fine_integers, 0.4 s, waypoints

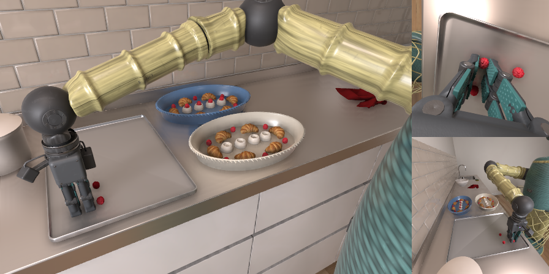R 630 318 23, 1 -1 -100, 99 -17 1, 16. Base. Camera 107 366 475, 68 -51 -53, -60 -80 1
63024,31849,2268,23889,20190,-44,1617,0,0,0

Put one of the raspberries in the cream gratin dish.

62898,30406,6454,23883,20192,-48,1601,-2,0,-3
